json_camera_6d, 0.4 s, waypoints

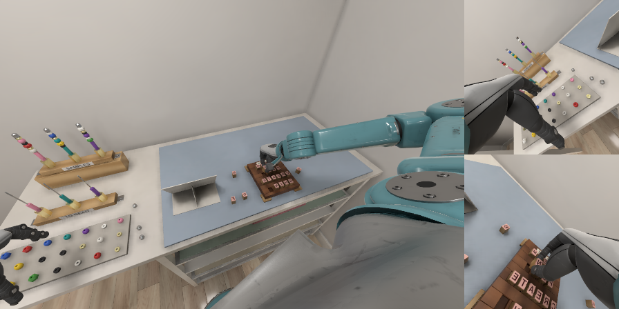R 131 49 623, 0 71 70, -35 -66 67, 5, tips 15 33 124, 16 60 125, 7 45 63. L -421 225 328, 0 71 70, 40 65 -65, 96, tips 15 12 123, 21 -106 124, 4 -106 125. Base. Head -35 45. Camera 551, 0 -71 -71
{"right": {"position": [0.131, 0.049, 0.623], "rotation": [-0.938, 0.244, -0.245, -0.346, -0.661, 0.666], "gripper": 0.005, "thumb": [0.015, 0.033, 0.124], "index": [0.016, 0.060, 0.125], "middle": [0.007, 0.045, 0.063]}, "left": {"position": [-0.421, 0.225, 0.328], "rotation": [0.918, -0.279, 0.283, 0.397, 0.646, -0.651], "gripper": 0.096, "thumb": [0.015, 0.012, 0.123], "index": [0.021, -0.106, 0.124], "middle": [0.004, -0.106, 0.125]}, "base": [0.000, 0.000, 0.000], "head": [-0.611, 0.785]}

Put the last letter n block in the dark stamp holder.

{"right": {"position": [0.131, 0.051, 0.624], "rotation": [-0.938, 0.245, -0.244, -0.345, -0.660, 0.668], "gripper": 0.000, "thumb": [0.018, 0.049, 0.119], "index": [0.019, 0.045, 0.120], "middle": [0.007, 0.045, 0.063]}, "left": {"position": [-0.421, 0.224, 0.328], "rotation": [0.918, -0.278, 0.284, 0.397, 0.646, -0.651], "gripper": 0.096, "thumb": [0.015, 0.012, 0.123], "index": [0.021, -0.106, 0.124], "middle": [0.004, -0.106, 0.125]}, "base": [0.000, 0.000, 0.000], "head": [-0.609, 0.785]}
